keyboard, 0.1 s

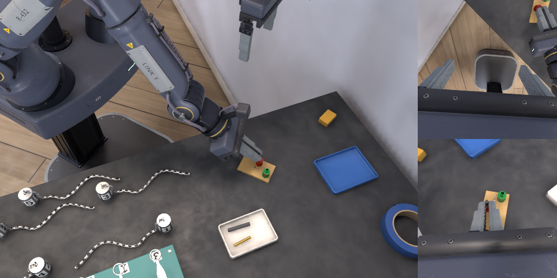R 120 694 431, 70 70 -14, -20 0 -98, 5. L 113 503 611, 0 100 0, -51 0 -86, 110. Camera 738, 1 83 56, 100 -2 0

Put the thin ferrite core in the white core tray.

R> r3 x4
